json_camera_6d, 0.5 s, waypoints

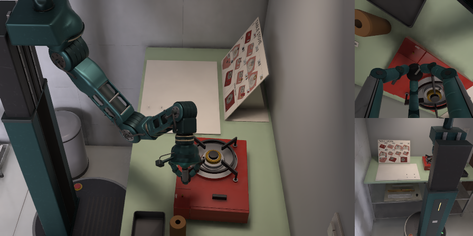R 28 196 1507, 4 72 69, 2 -69 72, 26, tips 0 -20 152, 20 11 152, -19 11 151. Base. Camera 1370, 1 -71 -70
{"arm": {"position": [0.028, 0.196, 1.507], "rotation": [-0.999, 0.010, 0.041, 0.022, -0.692, 0.721], "gripper": 0.026, "thumb": [0.000, -0.020, 0.152], "index": [0.020, 0.011, 0.152], "middle": [-0.019, 0.011, 0.151]}, "base": [0.000, 0.000, 0.000]}

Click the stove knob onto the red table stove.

{"arm": {"position": [0.019, 0.221, 1.517], "rotation": [-1.000, -0.018, -0.002, 0.011, -0.701, 0.713], "gripper": 0.012, "thumb": [0.000, 0.009, 0.134], "index": [-0.017, -0.009, 0.123], "middle": [0.017, -0.008, 0.124]}, "base": [0.000, 0.000, 0.000]}
